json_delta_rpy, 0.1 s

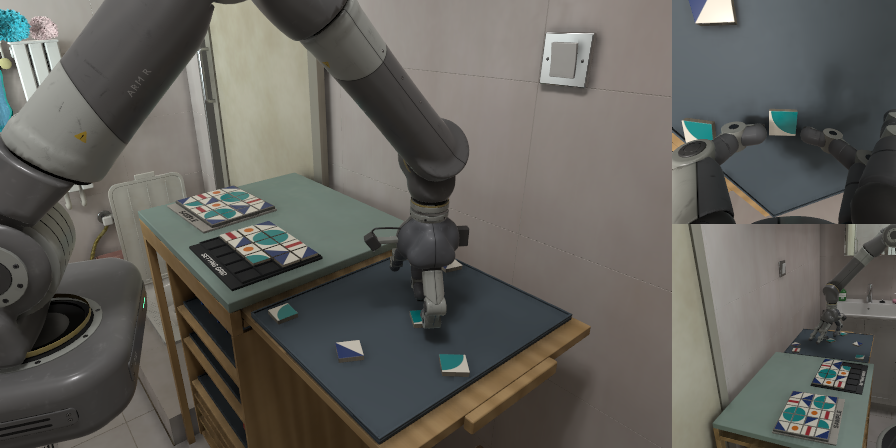R 605 101 859, 0 3 -100, 22 97 3, 41, tips 0 -34 158, 30 125 157, 0 31 160, -30 126 156. Base. Camera 285 -550 1341, 23 88 -41, 96 -27 -3

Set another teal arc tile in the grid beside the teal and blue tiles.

{"arm": {"position": {"x": 0.9, "y": -0.3, "z": -0.6}}}
